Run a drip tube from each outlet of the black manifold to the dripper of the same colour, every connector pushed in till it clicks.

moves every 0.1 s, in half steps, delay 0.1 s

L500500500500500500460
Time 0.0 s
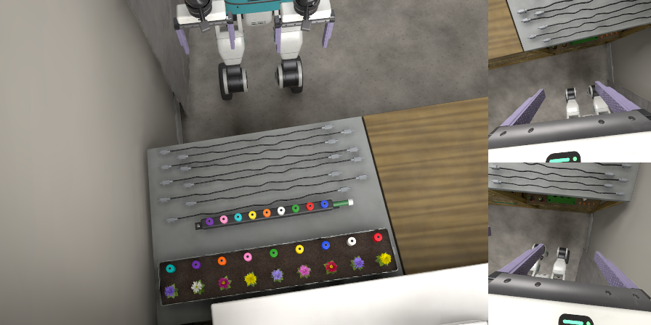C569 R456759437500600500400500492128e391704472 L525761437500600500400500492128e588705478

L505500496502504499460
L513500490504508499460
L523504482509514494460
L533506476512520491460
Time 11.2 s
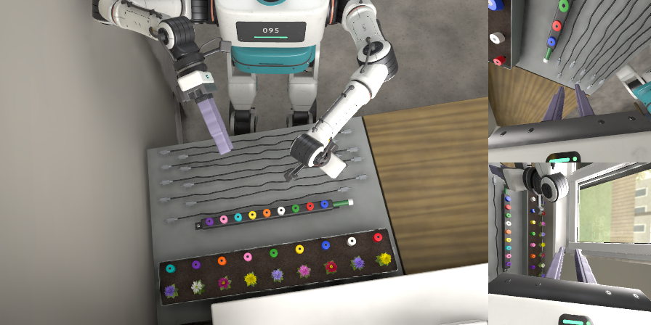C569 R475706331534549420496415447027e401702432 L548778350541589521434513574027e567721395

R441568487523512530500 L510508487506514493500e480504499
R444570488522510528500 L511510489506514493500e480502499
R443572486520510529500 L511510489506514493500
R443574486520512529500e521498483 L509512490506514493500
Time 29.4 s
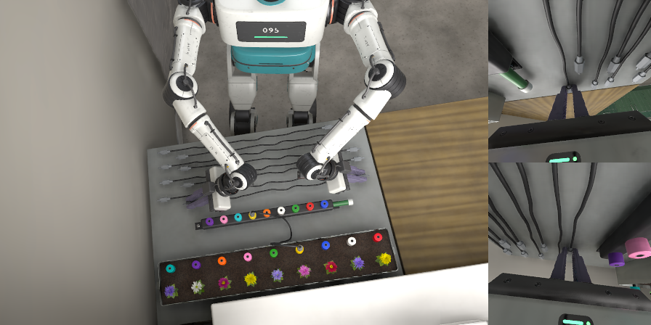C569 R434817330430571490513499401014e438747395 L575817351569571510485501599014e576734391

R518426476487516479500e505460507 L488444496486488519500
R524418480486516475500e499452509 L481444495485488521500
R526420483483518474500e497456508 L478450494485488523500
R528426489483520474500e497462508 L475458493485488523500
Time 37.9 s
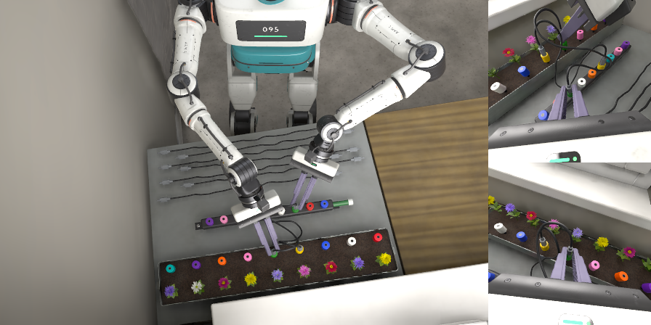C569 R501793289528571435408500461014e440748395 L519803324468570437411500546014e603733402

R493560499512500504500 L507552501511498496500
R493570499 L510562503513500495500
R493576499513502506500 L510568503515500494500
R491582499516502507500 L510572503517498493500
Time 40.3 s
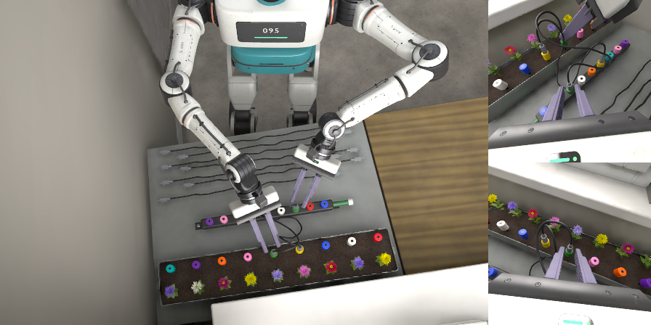C569 R500791293528571435408501461027e435745395 L521802327468571437411500546027e606733403

R461428565505496507500 L531438556504502494500e537462543
R459426564508492510500 L531438556507504491500e530462544
R454428562510490513500 L532440554510508487500
R448430559511488517500 L534442553513510484500
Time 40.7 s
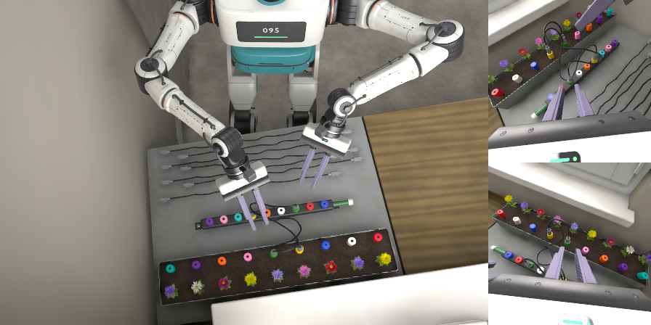C569 R491775306527574438410497457027e421735400 L528788339470574440412503548027e613725412

R444434555513486521500 L536446552513510480500
R440438550514484525500e487454522 L533450549515512477500
R435446543517482526500e497456519 L532460541518514476500
R435452537517480527500 L529468536518514476500
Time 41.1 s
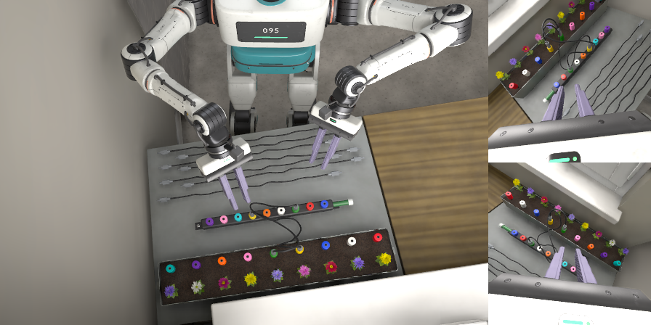C569 R478761318520582447416487447027e415726405 L535777350477583450418510556027e617719420

R436464530517480527500 L524476529518514476500
R439472524518480529500 L522482523518514476500
R439482516516482530500 L520490518518512476500
R442490510516482530500 L519496516518512476500
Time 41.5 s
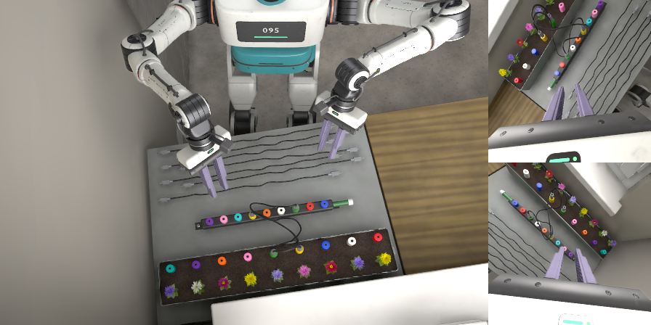C569 R465754324509592461429478433027e417719407 L541772356488593464426516566027e613714420

R441498508516482530500 L518500512518514476500
R443502508516480528500 L516506509516514476500e463482483
R442508506516480528500 L515510505516512476500
R443512503516480530500 L514512503516512476500
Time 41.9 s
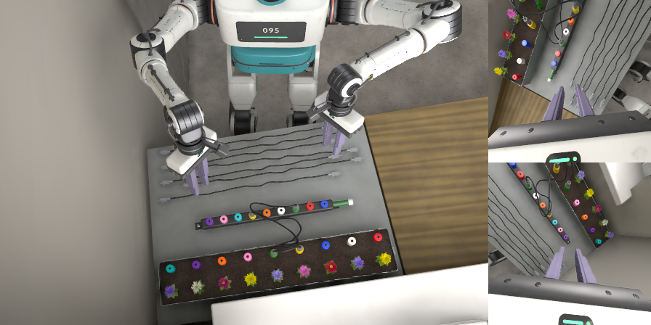C569 R452753326494596472445474421027e423717406 L544772358502597477437519575027e606711416

R445520503516480530500 L514516503516514476500
R448526504516480528500 L513518501516514476500
R445530503516482528500 L510522498516512476500
R448536499516482530500e513512495 L509526496516512474500
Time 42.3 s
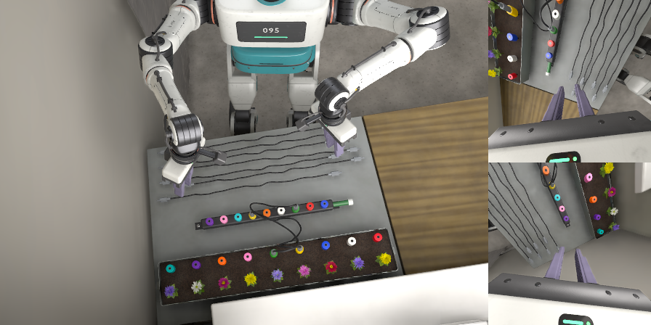C569 R440758327477596482464474410027e428718404 L547776359518598489448519583027e598709411

R450542498516480530500e508512493 L511530496516514474500
R452546498516480528500 L511530496516514476500
R451552496516480528500 L509534494516514476500
R451560496516482528500 L509536494516514476500
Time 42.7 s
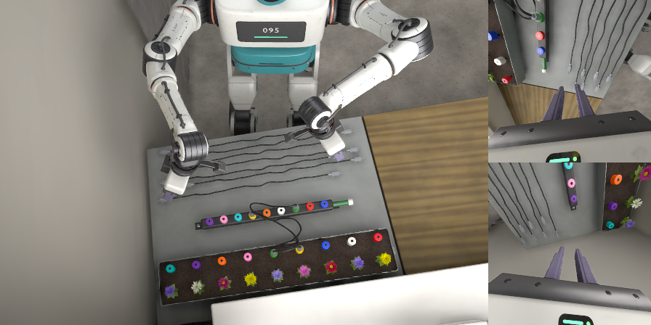C569 R429767326459590488483479404027e429722402 L550782358535594498461517590027e587711404

R455566501515482526500 L508540493516512476500
R457572504515482526500 L508544493516512476500e445524475
R461580509514482525500 L506548493516514476500
R465586514514482525500 L505552491516514476500
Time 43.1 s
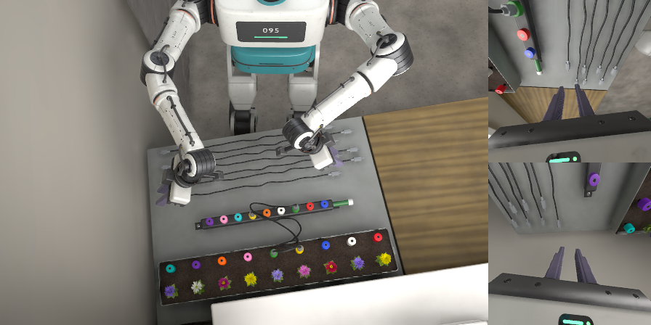C569 R419782326442581491500489401027e426728400 L551791356552585506472510596027e576717398

R470590521511484522500e475530497 L505556491515514477500
R475592525509488518500e480526499 L506560493515514479500
R483582526507492512500 L504558494512510482500
R490568523505494507500 L500552496509508486500
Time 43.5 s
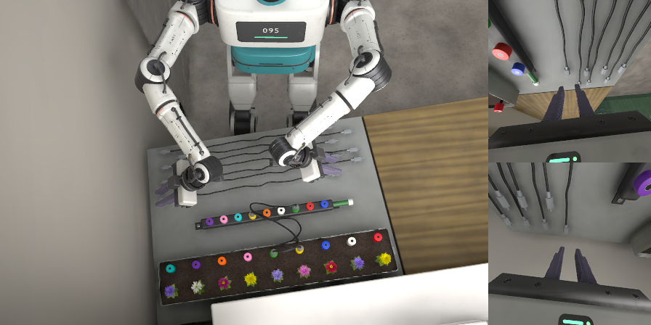C569 R413802331431572491512498401027e421735400 L552804355566575510483502599027e565726393

R495548519503498503500 L499538498
R498528512 L500524500501502497500
R500512506500500500500 L502512499
hold
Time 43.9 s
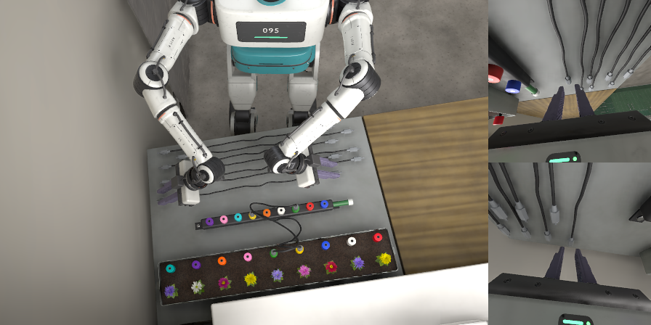C569 R412811334430571491514500401027e419740400 L553811354570570510486500599027e559734391

hold
hold
R500508500500500500493 L504506499500500500493
R502516499500498500500 L506514500
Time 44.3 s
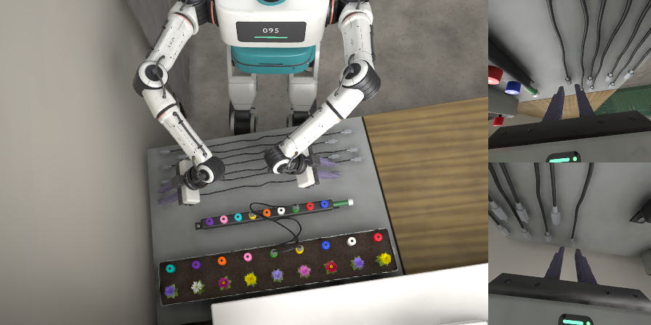C569 R412811335430571490514500401027e418740400 L552811354570571510486500599027e559734390

R502524499 L506524500
R503528501500498500500 L504528500e495510498
R500524500 L502524499
R500514500 L498514501
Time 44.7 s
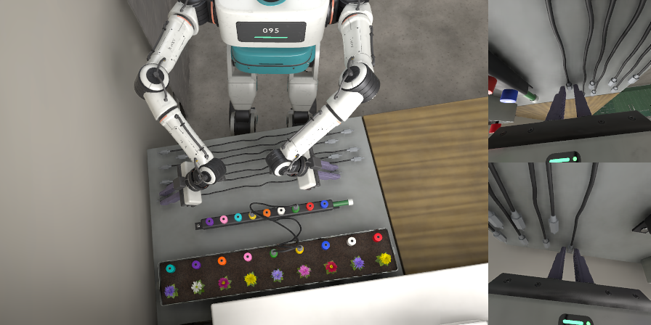C569 R412816335430571489515500401020e419742399 L554816354570570510486500599020e559736390

L498506501
hold
hold
R500504500500500500480 L500504500501498502480
hold
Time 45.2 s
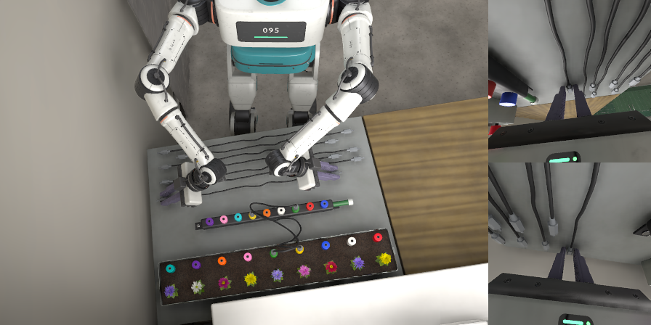C569 R412817335430570489515500401020e419743399 L554817354570570510486500599020e559737390

hold
hold
hold
hold
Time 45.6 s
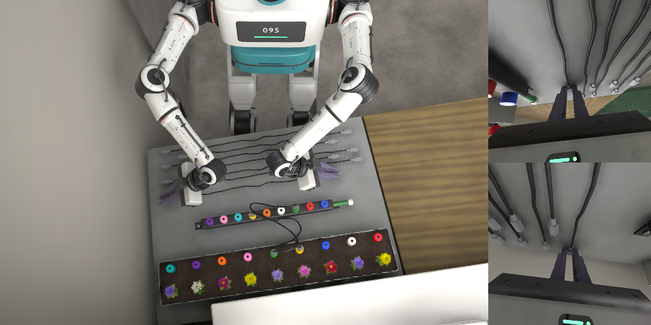C569 R412817335430570489515500401014e419743399 L554817354570571511485500599014e559737390

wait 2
R503488490498502494500 L498488501498498505500
R505472481494506490500 L496468501493496509500
R510450470490512485500 L494440502487492516500
R516436465486518480500 L489422504485488521500
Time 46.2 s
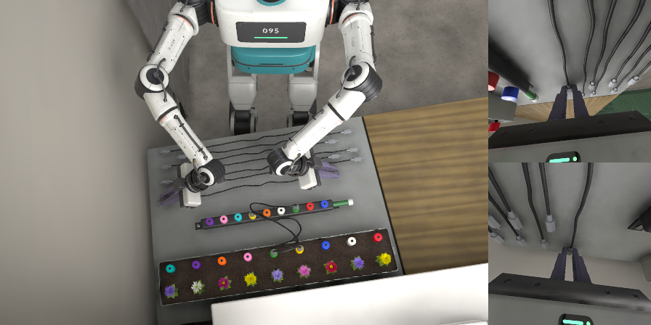C569 R413815333432573489513498401014e419742399 L553814354568573510484502599014e561734390

R525434464483520474500 L484418504484484526500e549434526
R528440467481520475500 L480420504483484526500
R527446470481520475500 L478424504483484526500
R528450472481520475500 L478430504483484526500
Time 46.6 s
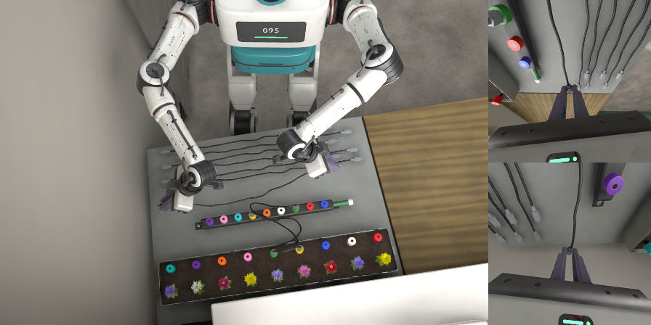C569 R418801325444582489497485401014e421738399 L550797355552585505473511596014e572720396

R530454473481520475500 L475434501481484527500
R532456477481522475500e515478500 L471436503481484527500e540464531
R532460478483522474500 L471440503481484527500e539466532
R532462478483520473500 L470444501481484527500e538474530
